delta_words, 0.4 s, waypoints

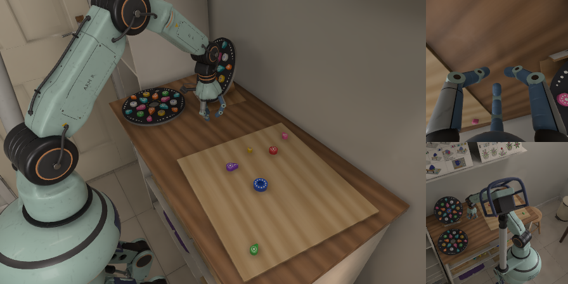R -41 659 916, 2 100 -1, 49 0 87, 31, tips 0 -24 147, 20 12 147, -20 11 147. Base. Camera 721, -3 66 75, 100 5 0

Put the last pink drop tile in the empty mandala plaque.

R right 110 near 60 cw 35 tipright 2 open 1i501500500m500500500 B500499500
